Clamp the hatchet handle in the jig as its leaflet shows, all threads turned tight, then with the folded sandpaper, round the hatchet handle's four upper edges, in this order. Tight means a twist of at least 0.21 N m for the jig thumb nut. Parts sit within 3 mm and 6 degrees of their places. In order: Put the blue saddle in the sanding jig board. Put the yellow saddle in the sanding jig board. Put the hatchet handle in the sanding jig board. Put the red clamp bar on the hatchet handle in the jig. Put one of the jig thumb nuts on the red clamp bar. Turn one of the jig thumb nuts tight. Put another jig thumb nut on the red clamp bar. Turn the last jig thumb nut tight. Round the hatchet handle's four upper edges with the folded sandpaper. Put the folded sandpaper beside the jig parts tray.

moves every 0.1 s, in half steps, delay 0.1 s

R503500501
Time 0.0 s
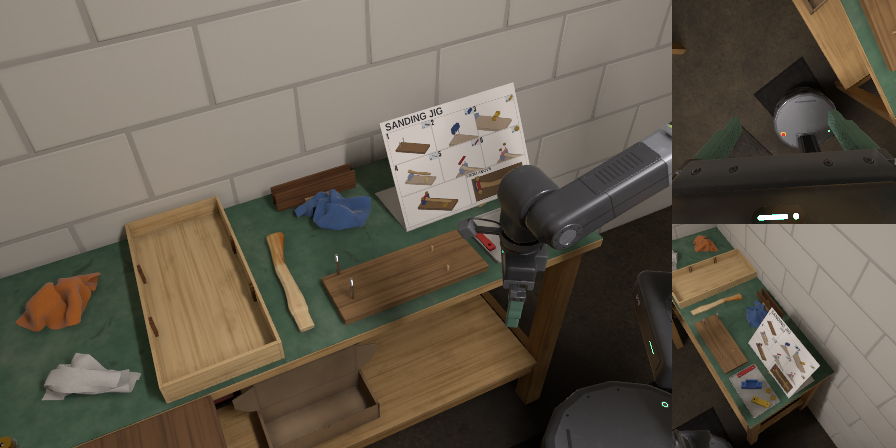C541 R562695419500600500517500599110e641589427

B501502498
B505506492
B510512484
R497502499 B515518476
B519524468
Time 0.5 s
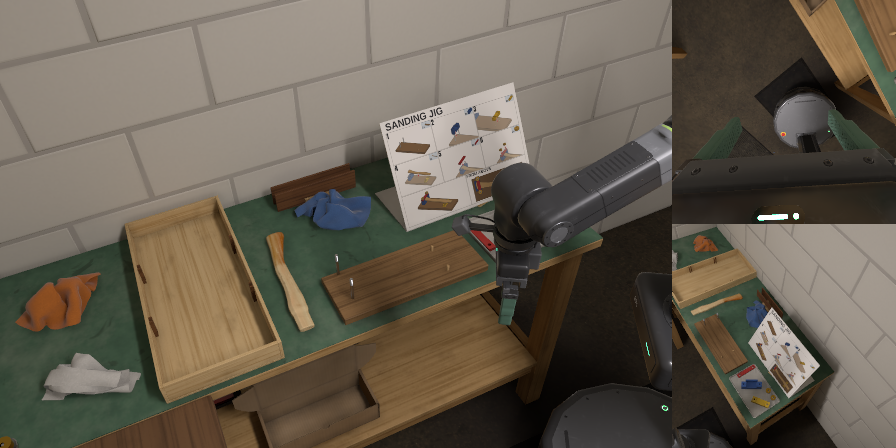C541 R557694421500600500521500598110e636589425

B524529461
B528533455
B533538448
B536542442
B539545438
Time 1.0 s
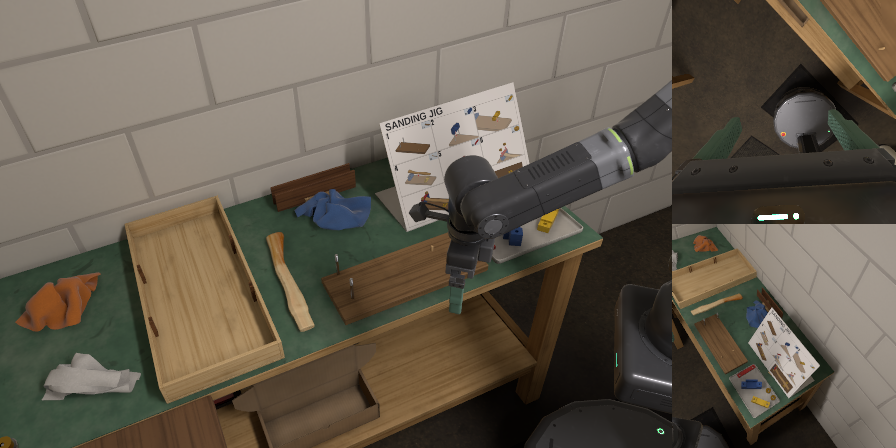C541 R537695429500600500538500592110e616589419

B542548434
B544550431
B546551428
B547552427
B547553426
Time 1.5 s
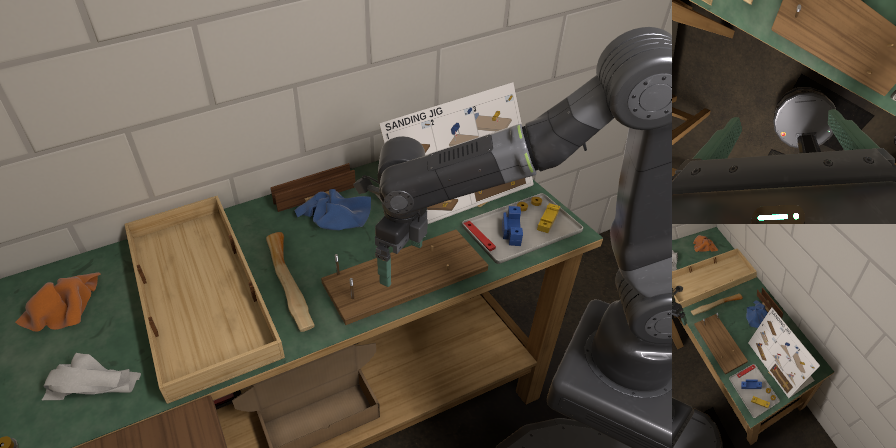C541 R511695448500600500561500579110e584589418

B547553426
B547552427
B545551429
B543549432
B540546436
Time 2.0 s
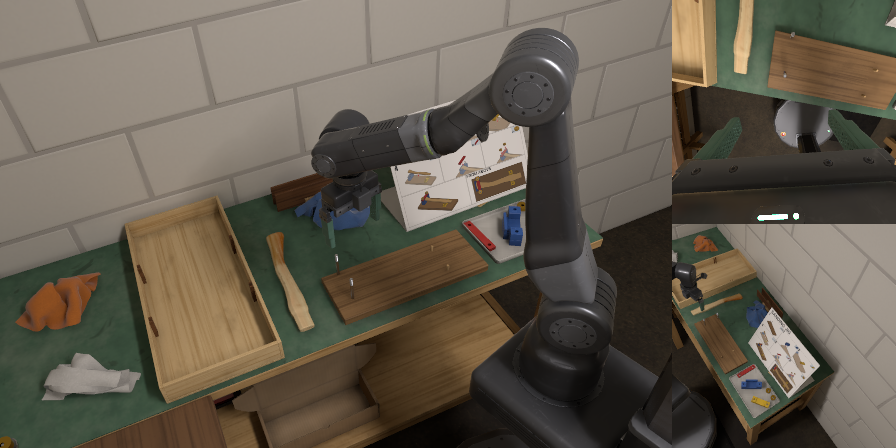C541 R490695474500600500580500559110e553589425

B538543440
B534539445
B530535451
B526531458
B522526465
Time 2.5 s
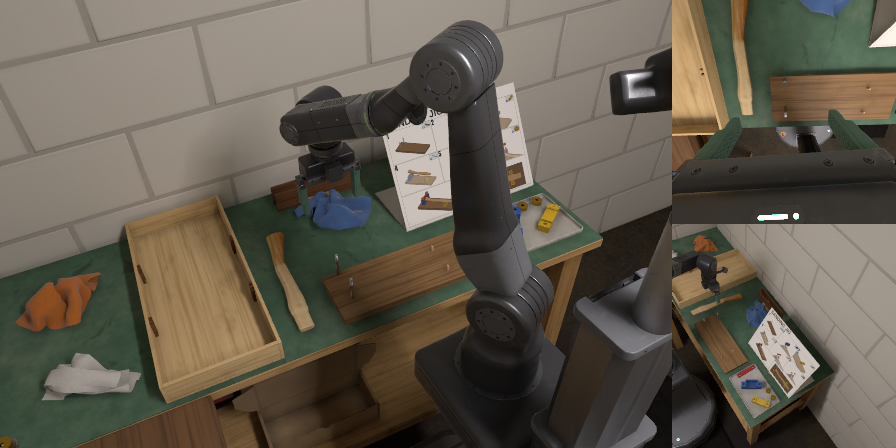C541 R480695496500600500591500542110e532589435

B517521472
B512515480
B507509488
hold
hold
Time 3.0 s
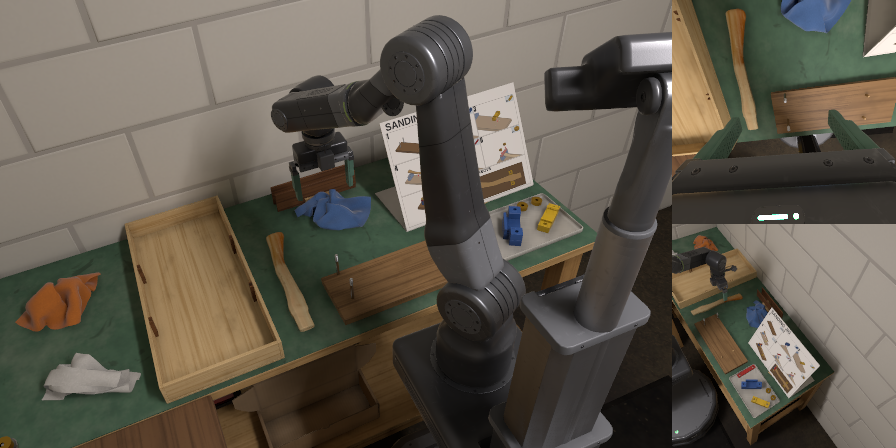C541 R478695504500600500593500536110e525589440

R506500499500500500460
R525502501500500500460
R553506504500500500460
R588508507500500500460
R613510509500498500480
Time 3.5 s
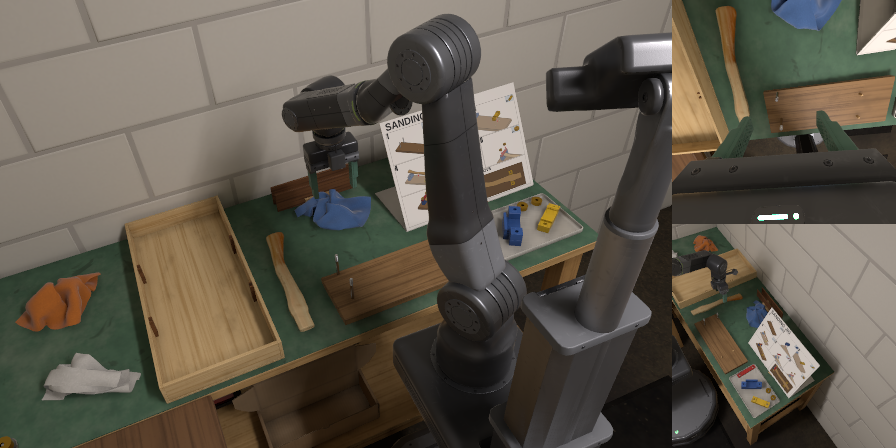C541 R489696505500600500593500536064e530587439

R629510510
R636512511
R640514511
R640514511
R640512511502498499500
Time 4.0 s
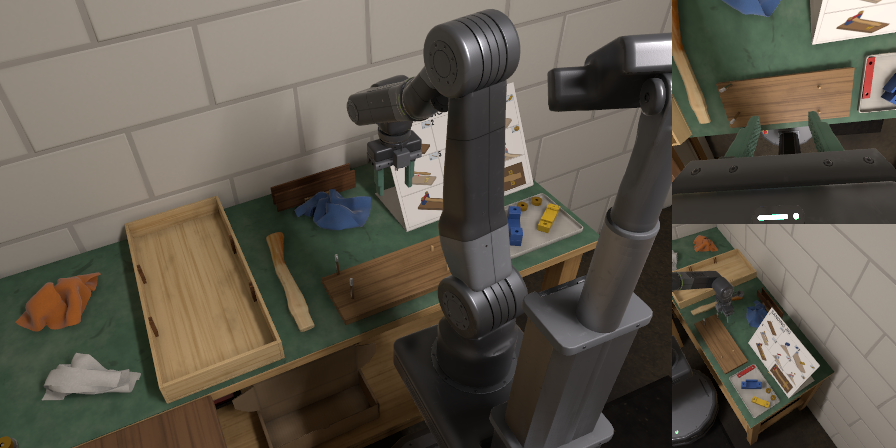C541 R525700508500600500593501537060e541585436

R640512511
R641514513
R639514514
R639514514501498497500
R639514514
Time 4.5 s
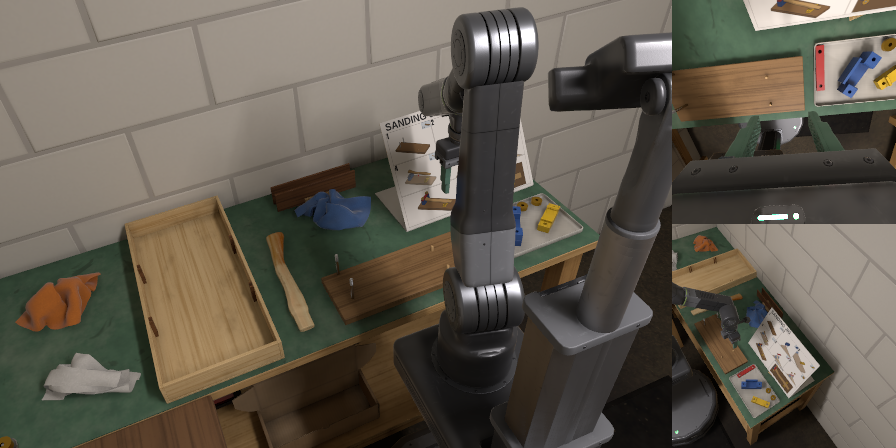C541 R562703511499600500592501538060e549586441

R631514511
R615512510
R586508508499498498500
R558506506
R530504503
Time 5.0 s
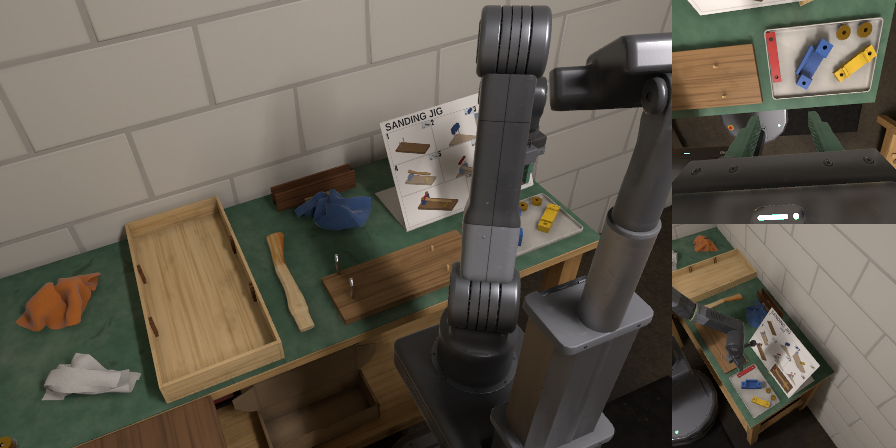C541 R588706513499600500592501539060e557588449

hold
R503500501
hold
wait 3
R504502500
hold
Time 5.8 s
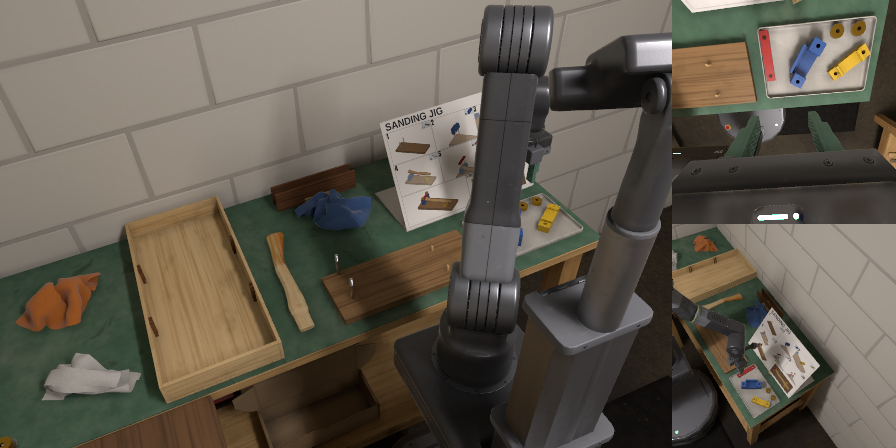C541 R589706514500600500592500539060e558589450

hold
hold
R507514514500506500497
R513532532500512500500
R519554549500520500500
R522570560500528500500
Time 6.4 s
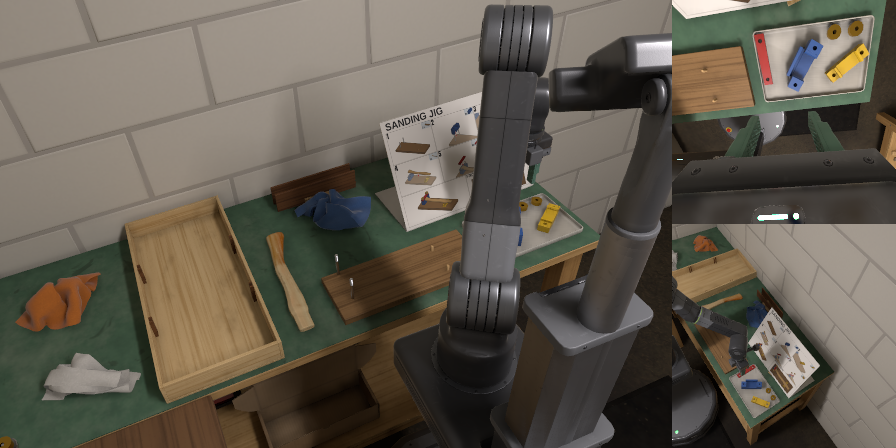C541 R591711518500600500594500533060e560592459

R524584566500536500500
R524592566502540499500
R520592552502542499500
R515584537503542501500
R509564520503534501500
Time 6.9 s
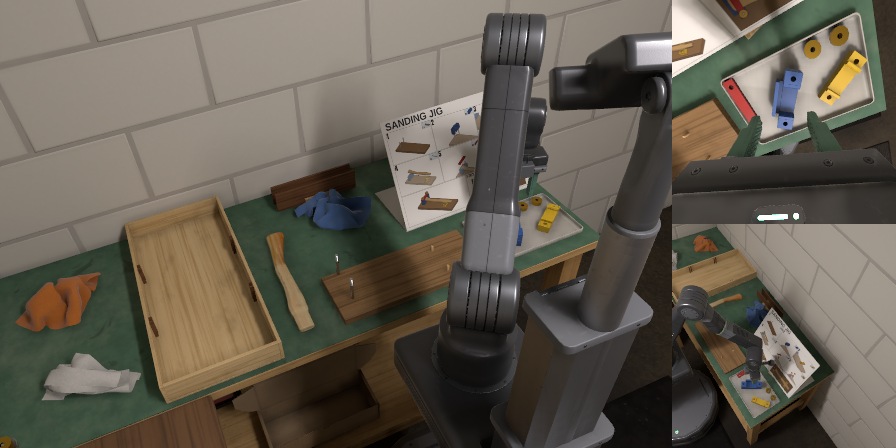C541 R596734534500600499600500498057e567607483

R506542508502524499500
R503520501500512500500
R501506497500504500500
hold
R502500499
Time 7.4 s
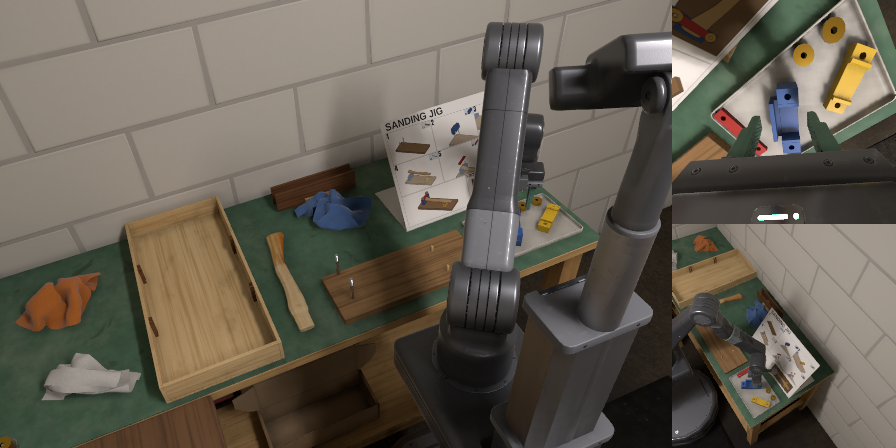C541 R597742536500600500599500483057e568611487

hold
hold
R487502500
R470508501500502500500
R465526501
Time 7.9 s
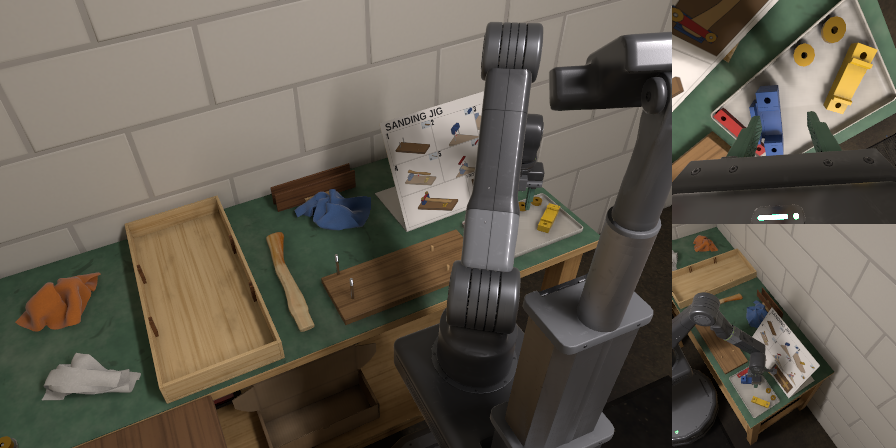C541 R595743536500600500599500483057e566611488

R472544502
R487548500501500502500
R497544499
R502532499
R502522499
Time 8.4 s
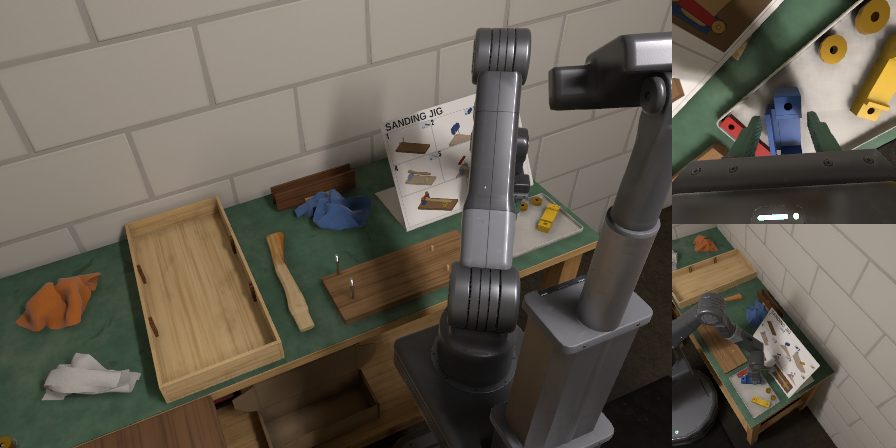C541 R590754537500600500598500482057e565617495

hold
R501504497
hold
R502500499
R502498499500500500460
R502500499500500500460
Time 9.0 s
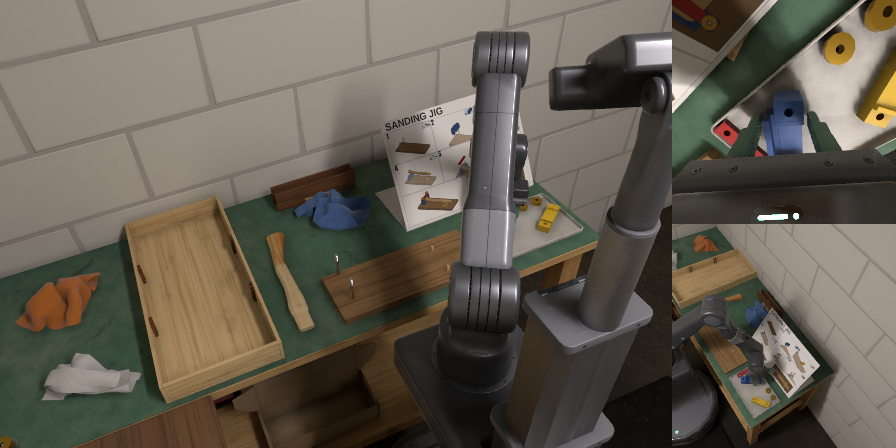C541 R590755537500600500598500482057e565618495

R502500499500500500460
hold
hold
R502500499500500500490
R502500499500500500490
R502500499500500500490
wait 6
R503498496
hold
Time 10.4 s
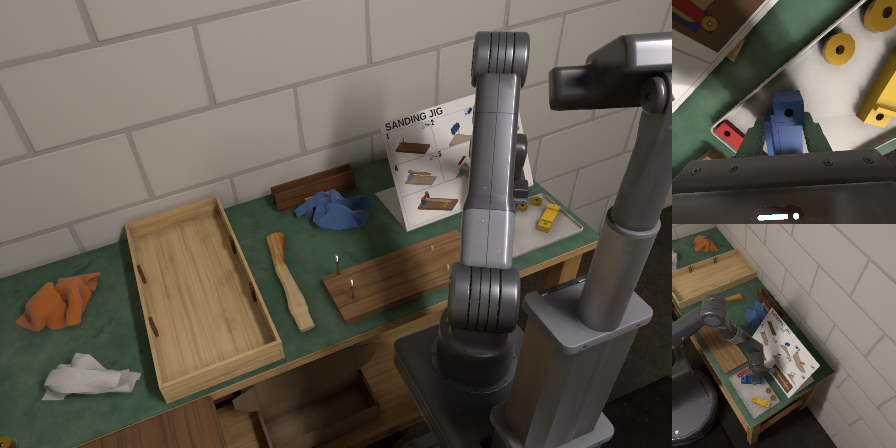C541 R590756537500600500598500482044e565618495

hold
hold
R502476499
R496452497500498500500
R473436486500490500500
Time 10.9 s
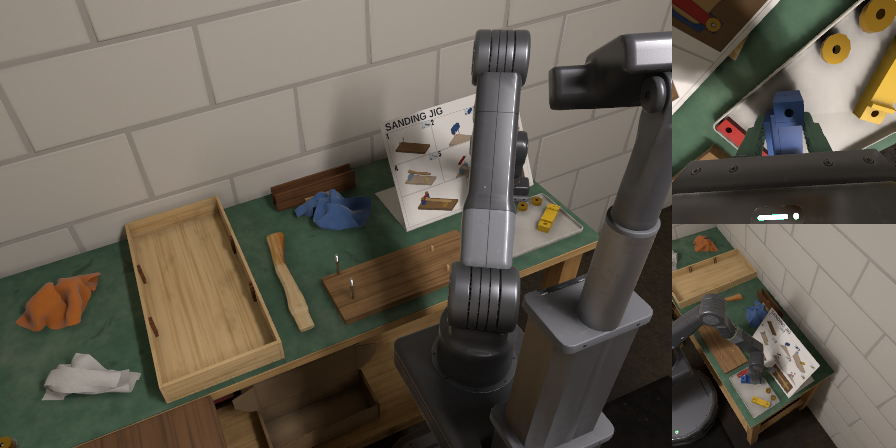C541 R589750537500600500598500483044e564614492

R446436475500482500500
R415452461500480500500
R390472450501480502500
R380482448501478502500
R380482446498478501500
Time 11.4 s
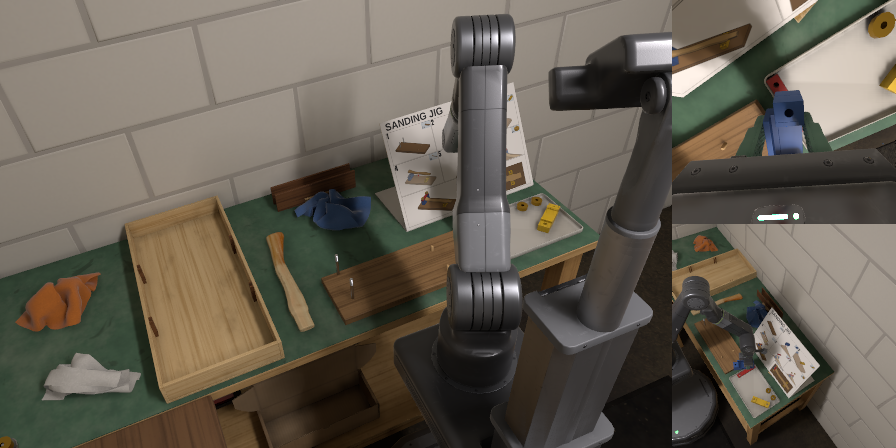C541 R565739526500600501600500501044e549602479

R381482446498478501500
R381482446499478503500
R380484448499480503500
R380484448501480502500
R380482446501478502500
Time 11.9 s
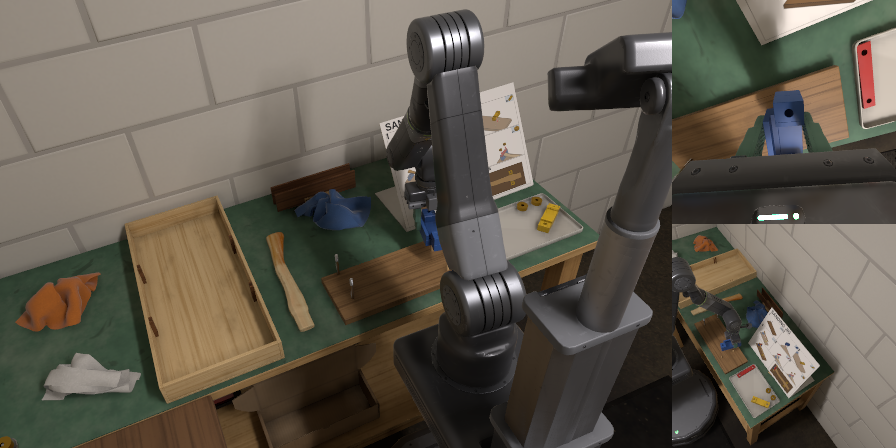C541 R532734511501600501598499521044e532596465

R380482448499478503500
R391484452498480501500
R405486459498484501500
R430490469499488503500
R453494480499492503500
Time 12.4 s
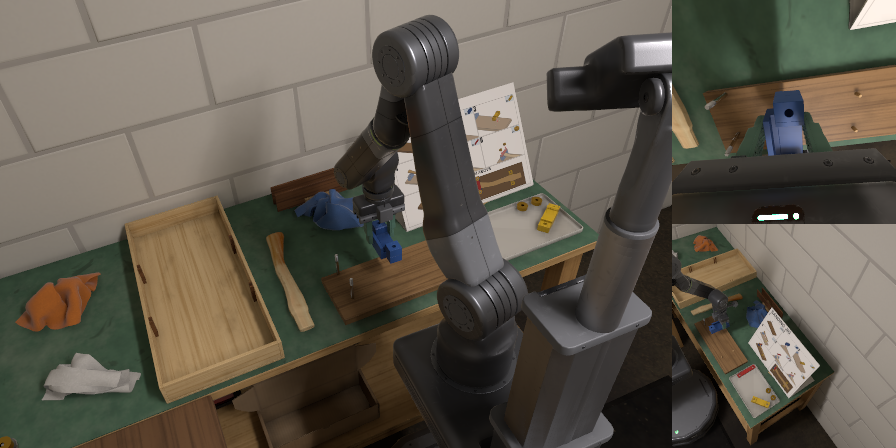C541 R505730499501600501593499537044e522593453

R478496491
hold
R500500500
R500500500500498500500
hold
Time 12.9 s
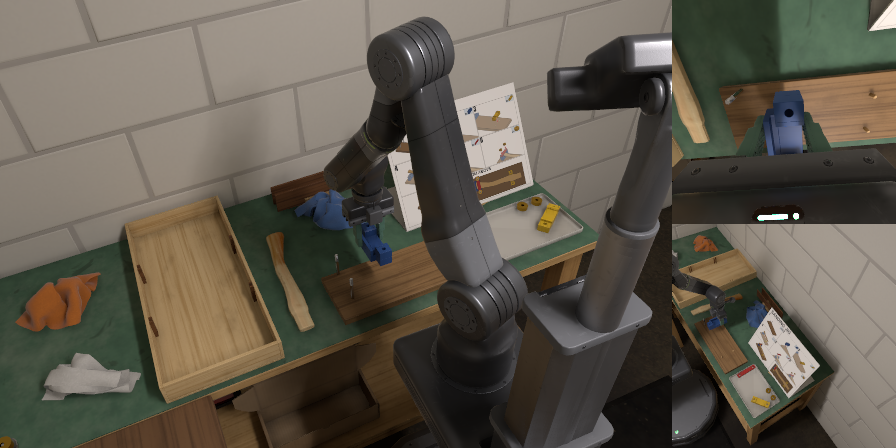C541 R501730498500600500592500539044e520593452

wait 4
R503498501
hold
R503500501
hold
hold
R481498489
